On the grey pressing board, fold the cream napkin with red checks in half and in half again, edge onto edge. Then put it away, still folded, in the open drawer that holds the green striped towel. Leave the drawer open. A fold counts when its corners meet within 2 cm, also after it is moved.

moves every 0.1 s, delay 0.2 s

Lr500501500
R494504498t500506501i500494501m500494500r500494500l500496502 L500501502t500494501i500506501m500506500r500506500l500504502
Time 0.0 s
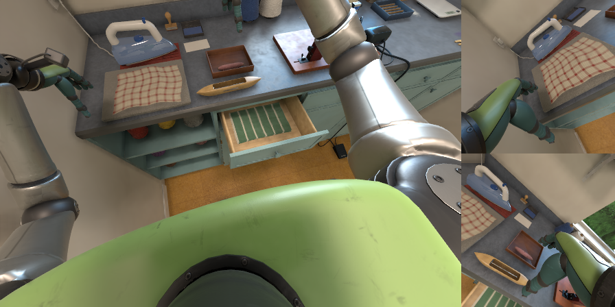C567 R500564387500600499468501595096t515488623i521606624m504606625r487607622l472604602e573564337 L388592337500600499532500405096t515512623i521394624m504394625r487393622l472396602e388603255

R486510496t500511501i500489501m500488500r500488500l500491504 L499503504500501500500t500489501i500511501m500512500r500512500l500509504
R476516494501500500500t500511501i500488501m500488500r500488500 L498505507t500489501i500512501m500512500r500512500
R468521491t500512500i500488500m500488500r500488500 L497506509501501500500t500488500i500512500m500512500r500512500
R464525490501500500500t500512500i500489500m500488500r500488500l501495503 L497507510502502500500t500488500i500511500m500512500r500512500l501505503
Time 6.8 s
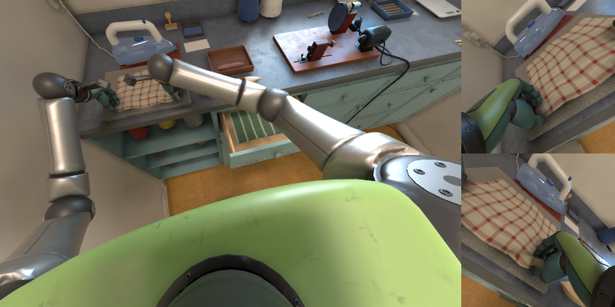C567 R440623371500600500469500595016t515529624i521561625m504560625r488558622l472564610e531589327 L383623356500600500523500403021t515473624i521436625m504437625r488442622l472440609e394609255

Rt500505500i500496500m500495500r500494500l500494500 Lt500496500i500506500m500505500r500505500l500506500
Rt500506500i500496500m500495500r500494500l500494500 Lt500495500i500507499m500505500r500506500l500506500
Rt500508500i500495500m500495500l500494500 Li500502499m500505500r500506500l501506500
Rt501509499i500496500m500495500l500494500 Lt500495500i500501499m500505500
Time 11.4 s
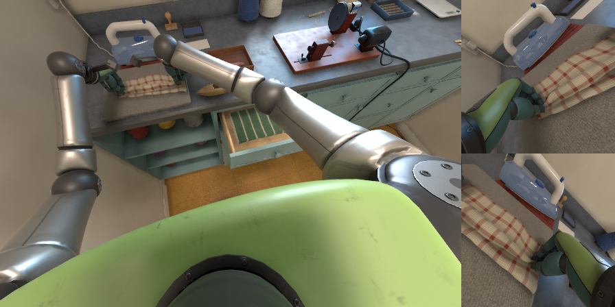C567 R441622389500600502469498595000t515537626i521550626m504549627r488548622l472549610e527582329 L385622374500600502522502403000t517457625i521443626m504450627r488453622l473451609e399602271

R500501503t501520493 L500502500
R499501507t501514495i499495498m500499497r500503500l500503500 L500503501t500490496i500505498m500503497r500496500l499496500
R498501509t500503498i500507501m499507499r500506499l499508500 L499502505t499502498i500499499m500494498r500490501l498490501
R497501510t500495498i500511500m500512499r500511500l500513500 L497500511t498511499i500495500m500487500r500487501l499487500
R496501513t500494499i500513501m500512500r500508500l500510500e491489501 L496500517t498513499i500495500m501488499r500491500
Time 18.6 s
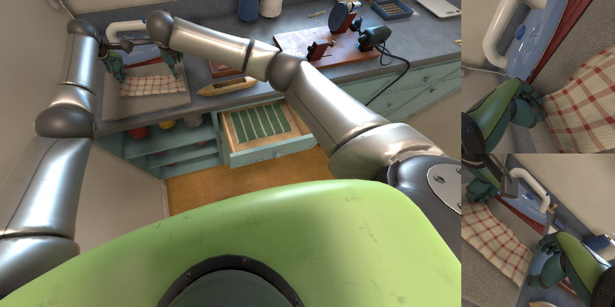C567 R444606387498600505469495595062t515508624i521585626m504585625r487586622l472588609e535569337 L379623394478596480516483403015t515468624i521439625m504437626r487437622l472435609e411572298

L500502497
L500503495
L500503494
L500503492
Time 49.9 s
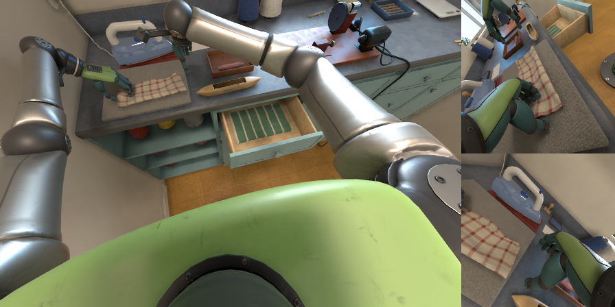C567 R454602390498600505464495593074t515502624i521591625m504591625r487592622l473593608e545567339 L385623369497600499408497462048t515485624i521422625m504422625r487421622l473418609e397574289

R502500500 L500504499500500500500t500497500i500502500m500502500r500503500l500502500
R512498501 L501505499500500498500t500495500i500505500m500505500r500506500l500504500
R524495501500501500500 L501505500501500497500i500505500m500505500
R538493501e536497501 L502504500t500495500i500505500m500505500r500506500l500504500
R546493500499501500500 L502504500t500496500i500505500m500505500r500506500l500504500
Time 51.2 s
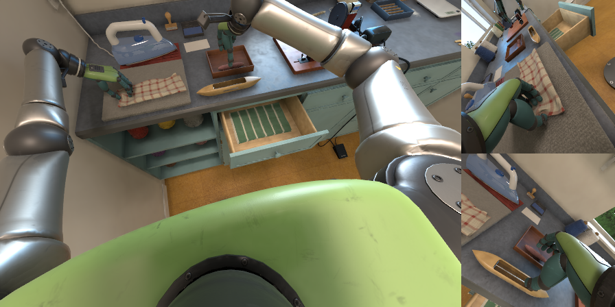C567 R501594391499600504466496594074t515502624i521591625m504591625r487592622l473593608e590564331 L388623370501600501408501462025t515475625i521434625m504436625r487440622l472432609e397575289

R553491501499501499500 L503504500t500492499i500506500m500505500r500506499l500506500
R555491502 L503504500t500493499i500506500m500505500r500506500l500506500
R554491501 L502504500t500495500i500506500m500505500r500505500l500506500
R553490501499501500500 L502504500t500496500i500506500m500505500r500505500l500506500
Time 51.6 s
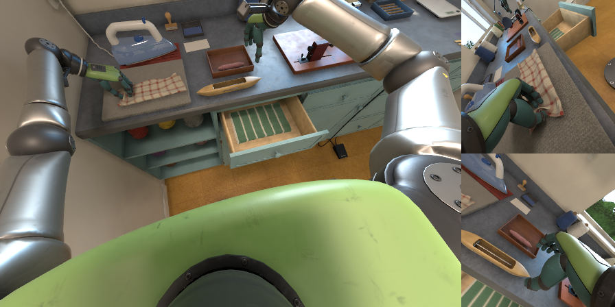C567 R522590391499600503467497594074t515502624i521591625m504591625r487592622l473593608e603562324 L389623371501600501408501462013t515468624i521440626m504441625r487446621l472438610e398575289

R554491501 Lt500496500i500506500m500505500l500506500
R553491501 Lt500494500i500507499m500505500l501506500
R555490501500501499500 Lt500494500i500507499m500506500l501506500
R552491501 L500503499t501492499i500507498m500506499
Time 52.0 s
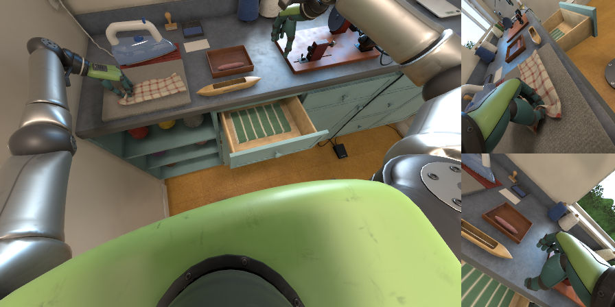C567 R545586391499600502468498595074t515502624i521591625m504591625r487592622l473593608e617558313 L391623371501600501408501462003t515464625i521445626m504447626r487452622l472445610e398576289

R554491501499501500500 L501498500t501491497m500503498
R555491501499501500500 L502491500499500501500t502485495i500508497m500505497
R554490501 L505481502t502479493i499510496m501506497
R554491501499501499500 L507475503
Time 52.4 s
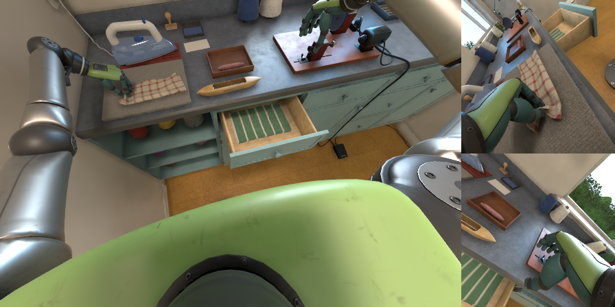C567 R572582392499600501469498595074t515502624i521591625m504591625r487592622l473593608e629552298 L391622371501600500408501462000t514464626i521450626m504450626r487453622l473451610e398576289

R551491501 L509474504
R545492501 L509477504
R538494500500501500500 L508482503
R529495500 L506487502
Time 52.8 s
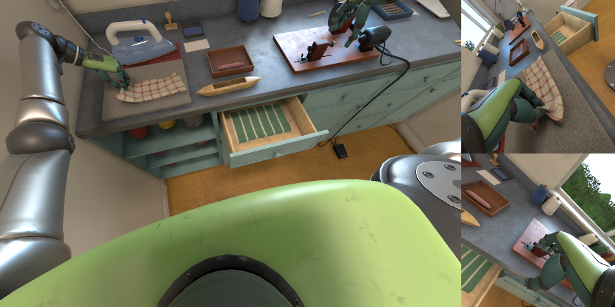C567 R592578392500600500470500595074t515502624i521591625m504591625r487592622l473593608e632549293 L394613372500600500408500462000t514464626i521451625m504450626r487453622l473451610e398574290

R515497500 L503493501
hold
L500500500
R500500500
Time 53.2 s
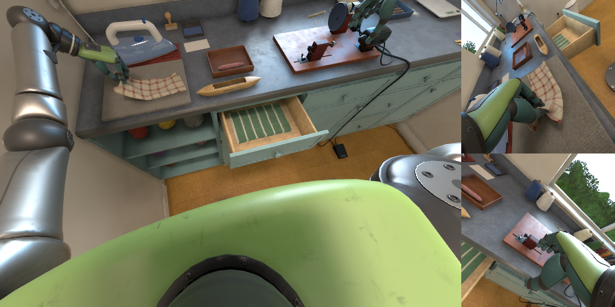C567 R605576392500600500471500596074t515502624i521591625m504591625r487592622l473593608e633548290 L396607373500600500408500462000t514464626i521451625m505450626r487453622l473451610e399573291

L501499500
L506493502
L513487505
L520480507
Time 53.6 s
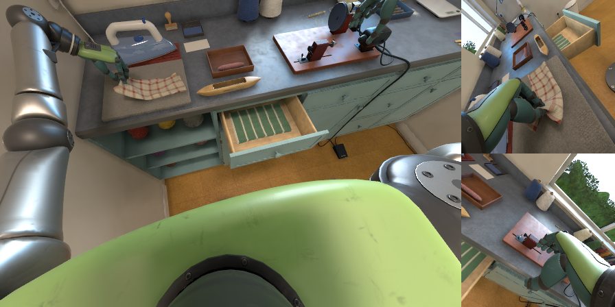C567 R605576392500600500471500596074t515502624i521591625m504591625r487592622l473593608e633548290 L397607373500600500408500462000t514464626i521451625m505450626r487453622l473451610e399573291

L525477508
L529481510
L533488511
L534500512e513500507
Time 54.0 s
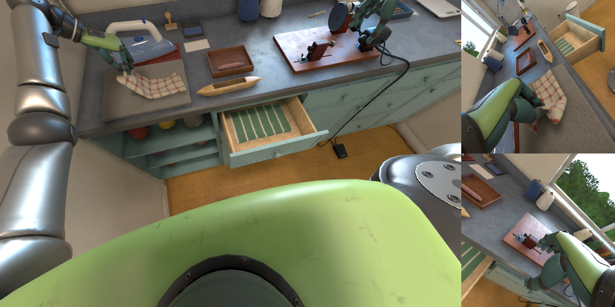C567 R605576392500600500471500596074t515502624i521591625m504591625r487592622l473593608e633548290 L406598377500600500408500462000t514464626i521451625m505450626r487453622l473451610e402571293

L533510512
L533517511
L532520510
L527524509
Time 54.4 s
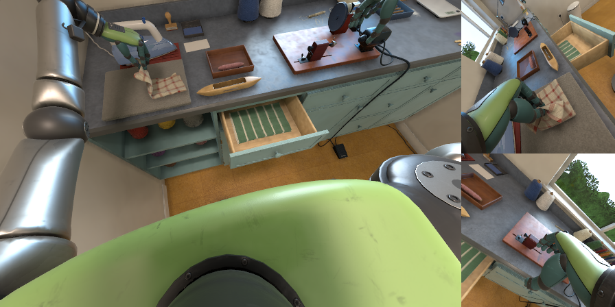C567 R605576392500600500471500596074t515502624i521591625m504591625r487592622l473593608e633548290 L421599382500600500408500462000t514464626i521451625m505450626r487453622l473451610e408571296

L523528508
L518532507
L512532505
L507528502
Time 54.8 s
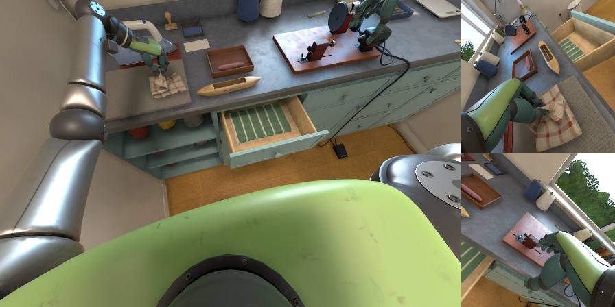C567 R605576392500600500471500596074t515502624i521591625m504591625r487592622l473593608e633548290 L432610386500600500408500462000t514464626i521451625m505450626r487453622l473451610e415575298

L502520501
L500510500
L500503500
hold
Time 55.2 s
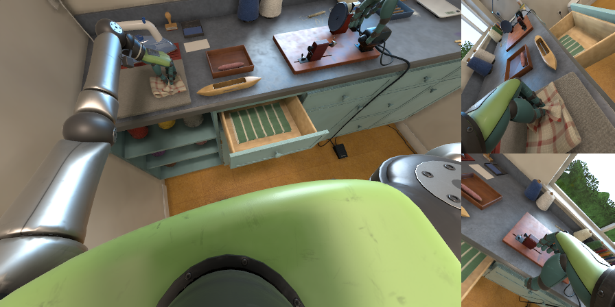C567 R605576392500600500471500596074t515502624i521591625m504591625r487592622l473593608e633548290 L435621387500600500408500462000t514464626i521451625m505450626r487453622l473451610e418578298

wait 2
L504500501t502482494i499507497m500504497r500498500l499498500
L507500502t501493497i500498500m499496499r500492501l498491500
L507500503t501505498i500488501m499486500r499485501l499485500
L505498502t501509499i500487501m500488500r500481501l500482500
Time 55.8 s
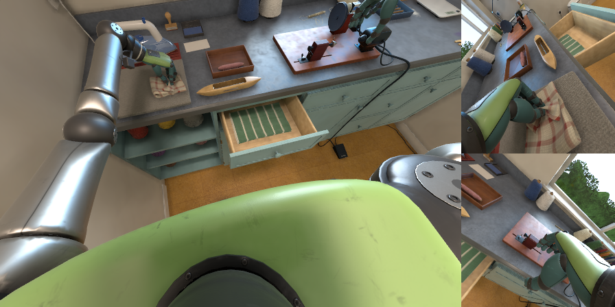C567 R605576392500600500471500596074t515502624i521591625m504591625r487592622l473593608e633548290 L435621387500600500408500462000t514464626i521450625m504450626r487453621l473451610e419578298

L503491501t501511500i500483500m500488500r500488500l501489500
L501483500t500507500i500490499r501494499l501493499
L494478498501500498500i500496499m500497500
L486479495501500496500
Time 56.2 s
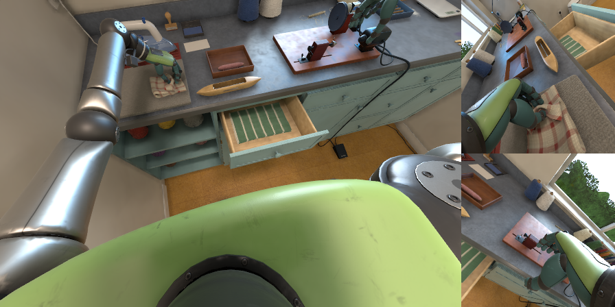C567 R605576392500600500471500596074t515502624i521591625m504591625r487592622l473593608e633548290 L438620388500600500408500462018t515471624i521438626m504437626r487434622l472433610e420577299

L478487492502500495500
L474495491502500494500
L476500491502500494500
L480500493502500495500
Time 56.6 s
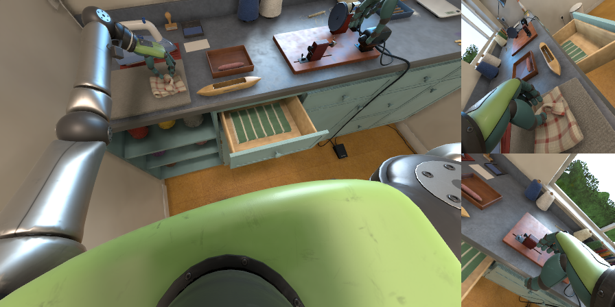C567 R605576392500600500471500596074t515502624i521591625m504591625r487592622l473593608e633548290 L431612385506600503408506462024t515473624i521434625m504433626r488433621l472431609e413578297

L489501496
hold
hold
hold
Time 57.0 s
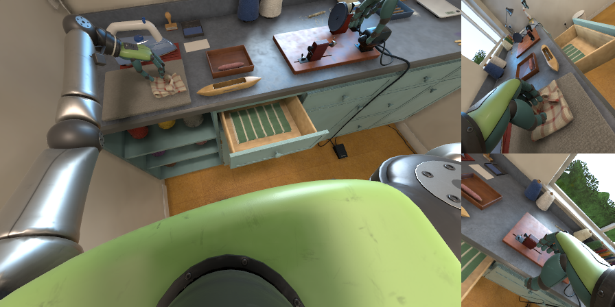C567 R605576392500600500471500596074t515502624i521591625m504591625r487592622l473593608e633548290 L424612383511599505408512462024t515473624i521434625m504434626r488433621l472431609e410579294

L499506500t500498500i500502500m500504499r500503500l500503500
L499512499t500496500i500505500m500506499r500505500l500505500
L498516499m500505500
L498516499t500496500i500505500m500504500r500505500l500505500
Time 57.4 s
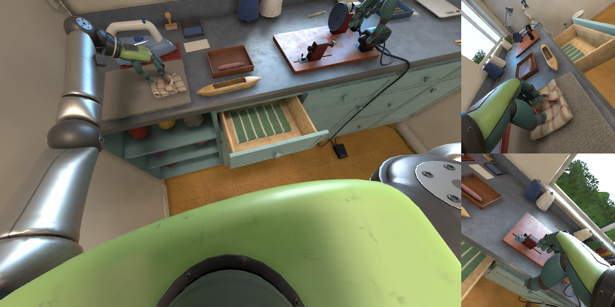C567 R605576392500600500471500596074t515502624i521591625m504591625r487592622l473593608e633548290 L424613383511599505408512462022t515472624i521435625m504435625r488435621l472432609e410579294

L499516500t500497500i500504500m500503500r500504500l500504500
L499516500t500497500
L499513500t500497500
L500510499i500502499r500505500l500506500
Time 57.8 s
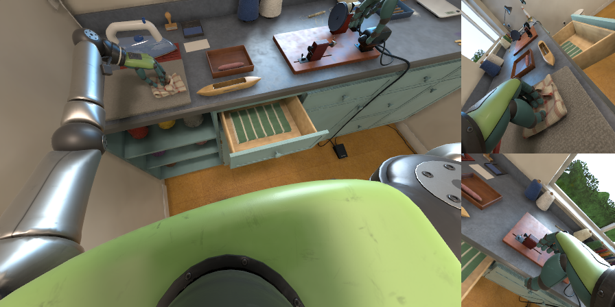C567 R605576392500600500471500596074t515502624i521591625m504591625r487592622l473593608e633548290 L423620383511599505408512462012t515468624i521441625m504441625r488441622l472438609e411581294

L500505500t500499500i500501500r499500500l500500501
Lt500498500i500501500r500502500l501503500
Lt501493498i500503499m500502499r500503500l501503500
Lt500499500i500501500m500500501r500501500l500501500
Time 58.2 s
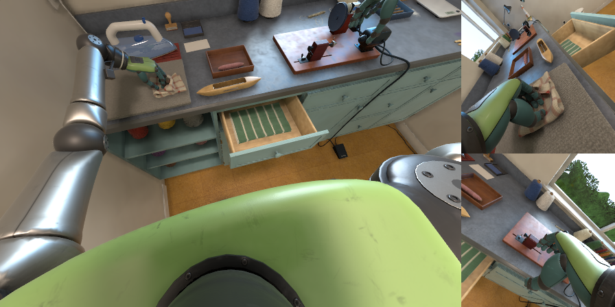C567 R605576392500600500471500596074t515502624i521591625m504591625r487592622l473593608e633548290 L423623383511599505408512462008t515465624i521442625m504441625r487443622l472441609e411582294

L502504500t500498500m500500501r500502500l500501500
L506502502499500501500t499510502i500489502m500490502r499490502l498490502
L510503504499500503500t499528503i500473503m500478502r499473503l498474501
L513504505499500503500t500538501i500466502m500466501r500460500l498466498
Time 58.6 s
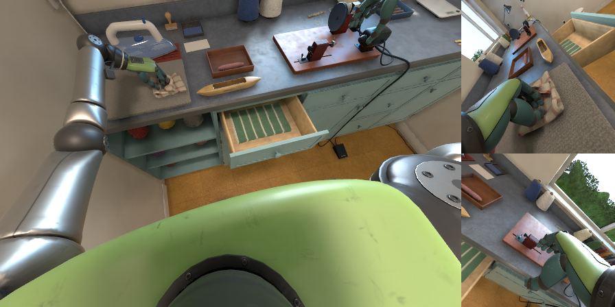C567 R605576392500600500471500596074t515502624i521591625m504591625r487592622l473593608e633548290 L424623383510599504408511462009t515465624i521442625m504440626r487443622l472441610e412582294

L512505504498500503500t500537499i500468499r501469499l500473496
L509506504498500503500t500535495i500481497m500483498l501482495
L508507503t500530494m500490498r501492498l502491496
L509506503499500501500t500523494l502495498
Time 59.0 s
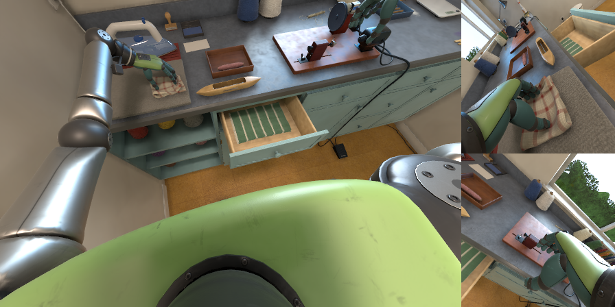C567 R605576392500600500471500596074t515502624i521591625m504591625r487592622l473593608e633548290 L429622385506600503408507462071t515493627i521406627m504408627r487406623l470408608e414581296

L509505504499500501500t501515495
L510503504t501507497
L509502504t501501499
R500500500 L506501502500500500500t501496502
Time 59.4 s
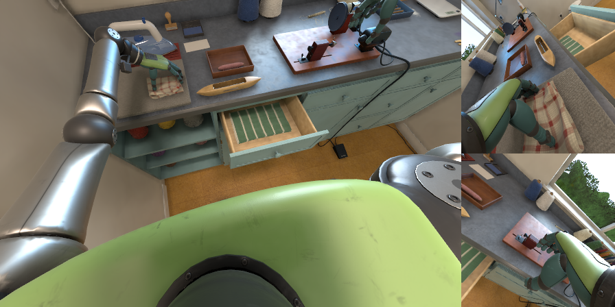C567 R605576392500600500471500596074t515502624i521591625m504591625r487592622l473593608e633548290 L433624387503600501408504462096t515519620i521401625m504401625r488401621l472401605e418579298

L503499501t500491503
L501491500t500489504
L499481500t500487504
L491473497t500491502
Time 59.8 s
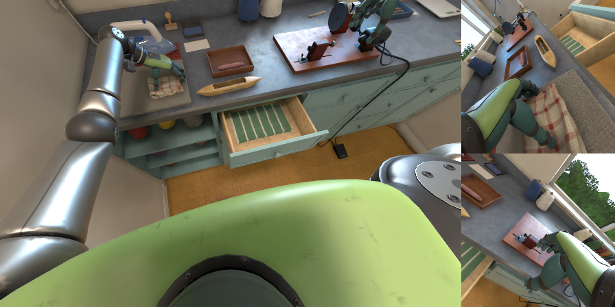C567 R605576392500600500471500596074t515502624i521591625m504591625r487592622l473593608e633548290 L435623387503600501408503462096t515515622i521401625m504401625r488401621l472401605e419578299

L482470493500500500500t500495501
L470475488499500501500
L462482485499500502500
L461486485
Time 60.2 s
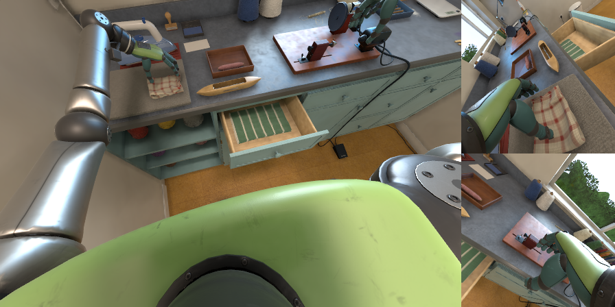C567 R605576392500600500471500596074t515502624i521591625m504591625r487592622l473593608e633548290 L430612385503600501408503462090t515506624i521401625m504401625r488401621l472401605e416577298

L466488487499500501500
L475490490
L482493493500500501500
L491497496
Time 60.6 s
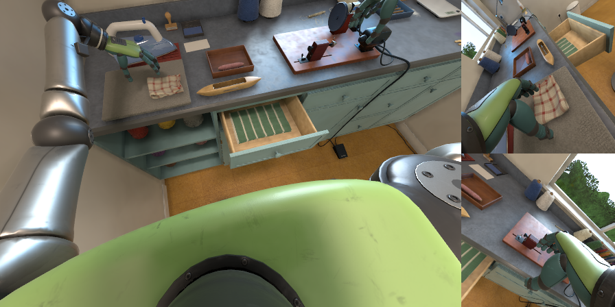C567 R605576392500600500471500596074t515502624i521591625m504591625r487592622l473593608e633548290 L413606379501600500408501462090t515506624i521401625m504401625r488401621l472401605e406575294

L497499499
hold
hold
L504502503501499502500t500495500i500503500m500503500r500503500l500502501e499499500
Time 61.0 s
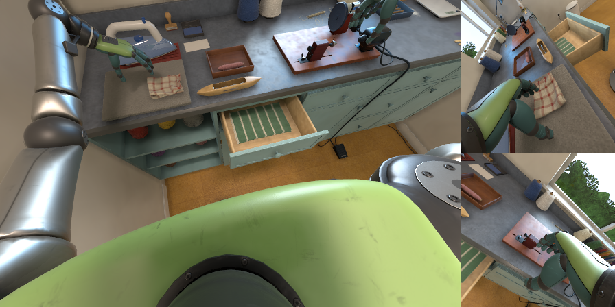C567 R605576392500600500471500596074t515502624i521591625m504591625r487592622l473593608e633548290 L410605378500600500408500462090t515506624i521401625m504401625r488401621l472401605e404575293

L508504507502499503500t500490500i500509500m500508500r500509500l500506503
L512505510503499504500t500486500i500512500m500512500r500512500l500510504
L515506513504499506500t500487500i500512500m500512500r500512500l500510503
L518508516505498507500t500488500i500512500m500512500r500512500l500510501
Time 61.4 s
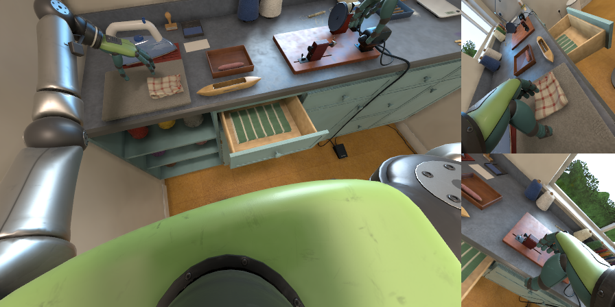C567 R605576392500600500471500596074t515502624i521591625m504591625r487592622l473593608e633548290 L413606380496600503408497461073t515497624i521409625m504408625r488409621l472407608e405575293

L521509518506497508500t500494500i500505500m500505500r500505500
L521509518506498508500t500496500i500505500m500505500r500505500l500505500
L519508518506498508500i500501500m500501500
L517508516506498507500t500493500i500504500m500502500
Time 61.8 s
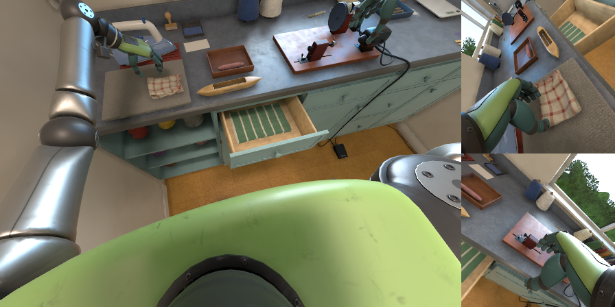C567 R605576392500600500471500596074t515502624i521591625m504591625r487592622l473593608e633548290 L420609387486599509410491458053t515487624i521419625m504418625r488418621l472417609e409577295

L514506512505498505500t499500500i500501500
L511505509503499504500t500495500i500504500m500503500
L508504507502499503500t500502500i500501500m500502500
L504502504502500502500i500499500
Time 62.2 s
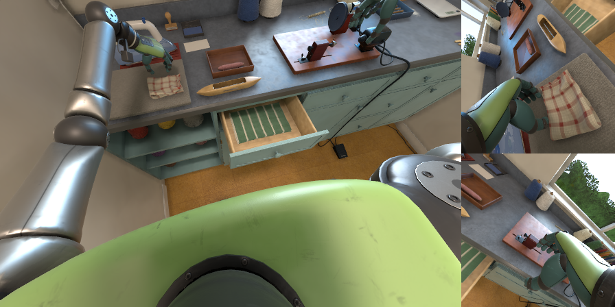C567 R605576392500600500471500596074t515502624i521591625m504591625r487592622l473593608e633548290 L426612394476596516412486454047t515483624i521422625m504420626r488421621l472419609e414579297

L501501501501500501500i500499500
L500500500i500499500
hold
Lt500498500i500503500m500503500r500503500l500502500
L500500500500497498500t500492500i500508500m500509500r500508500l500508500
